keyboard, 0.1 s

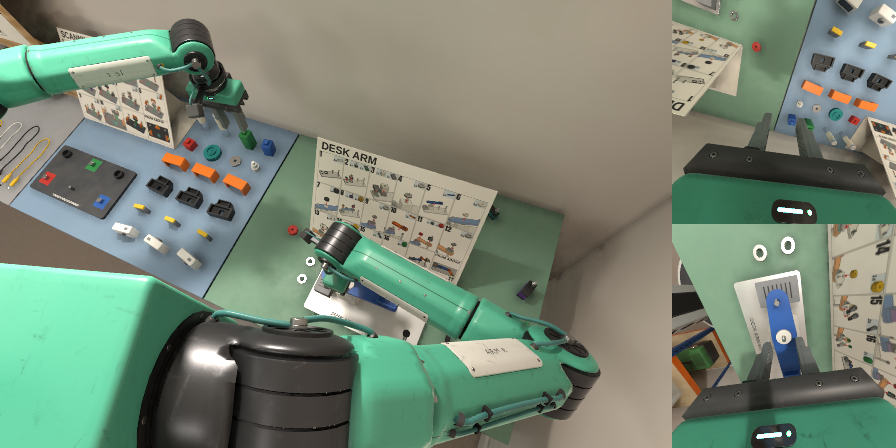R -66 839 251, 0 100 0, 44 1 90, 34. L -310 646 572, 0 100 0, -95 0 30, 37. Base. Camera 968, -10 90 42, 99 11 0

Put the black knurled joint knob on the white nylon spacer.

-
